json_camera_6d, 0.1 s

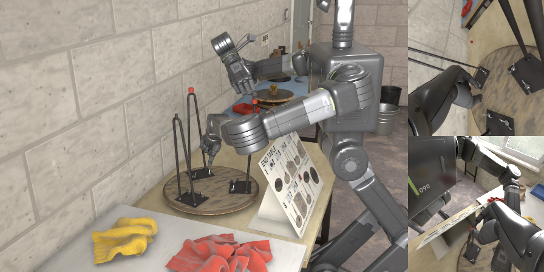R 180 -144 1475, 45 80 38, 10 38 -92, 0, tips 15 35 123, 16 55 124, 7 45 63, -10 42 57, -22 42 51. L 24 95 1589, -23 89 38, -6 38 -92, 7, tips 15 -31 124, 15 -62 125, 6 -43 75, -10 -40 66, -21 -39 59. Base. Camera 818, -4 -93 -37
{"right": {"position": [0.180, -0.144, 1.475], "rotation": [0.886, -0.453, -0.097, 0.095, 0.384, -0.918], "gripper": 0.000, "thumb": [0.015, 0.035, 0.123], "index": [0.016, 0.055, 0.124], "middle": [0.007, 0.045, 0.063], "ring": [-0.010, 0.042, 0.057], "little": [-0.022, 0.042, 0.051]}, "left": {"position": [0.024, 0.095, 1.589], "rotation": [0.971, 0.239, 0.030, -0.065, 0.379, -0.923], "gripper": 0.007, "thumb": [0.015, -0.031, 0.124], "index": [0.015, -0.062, 0.125], "middle": [0.006, -0.043, 0.075], "ring": [-0.010, -0.040, 0.066], "little": [-0.021, -0.039, 0.059]}, "base": [0.000, 0.000, 0.000]}

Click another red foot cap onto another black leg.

{"right": {"position": [0.180, -0.141, 1.476], "rotation": [0.887, -0.452, -0.097, 0.095, 0.383, -0.919], "gripper": 0.000, "thumb": [0.017, 0.051, 0.117], "index": [0.019, 0.040, 0.117], "middle": [0.007, 0.045, 0.064], "ring": [-0.010, 0.042, 0.057], "little": [-0.021, 0.041, 0.052]}, "left": {"position": [0.024, 0.095, 1.589], "rotation": [0.970, 0.240, 0.030, -0.065, 0.379, -0.923], "gripper": 0.007, "thumb": [0.015, -0.030, 0.124], "index": [0.015, -0.063, 0.125], "middle": [0.006, -0.043, 0.075], "ring": [-0.010, -0.040, 0.066], "little": [-0.021, -0.039, 0.060]}, "base": [0.000, 0.000, 0.000]}
